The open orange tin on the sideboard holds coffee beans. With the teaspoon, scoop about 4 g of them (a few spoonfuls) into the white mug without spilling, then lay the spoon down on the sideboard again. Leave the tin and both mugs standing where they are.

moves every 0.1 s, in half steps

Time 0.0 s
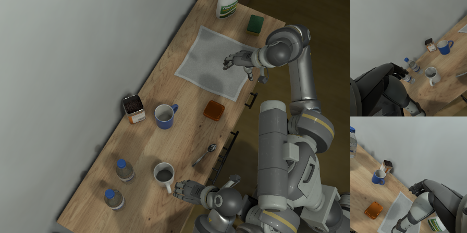C567 R556782410500600500412500548081t513490603i518589604m503590605r489590602l476588586e614787450 L515784306500600500588500452081t513510603i518411604m503410605r489410602l476412586e513789236

hold
R504492498 L504492498
R507472497501500502500e508478492 L507474497501500502500e509478496
R510452493502500504500e512462488 L509454496502500504500e515462493
R510442493502500504500e512454484 L510444493502500504500e516456497
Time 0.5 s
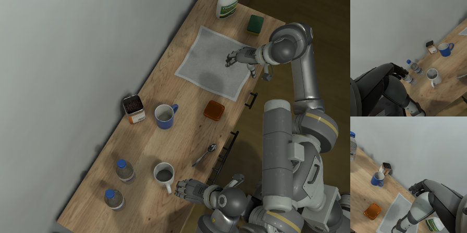C567 R557776410499600501412498548081t513490603i518589604m503590605r489590602l476588586e615782449 L516779305499600501588502452081t513510603i518411604m503410605r489410602l476412586e514785236

R504448498e506460484 L505448496e512458501
R492462506e502468486 L493460503e511464504
R489472505499500498500e503476488 L490472507499500498500e508472503
R493488503498500496500e509484490 L492486506498500496500e510482498
R491504504e505498498 L491502504e505496498
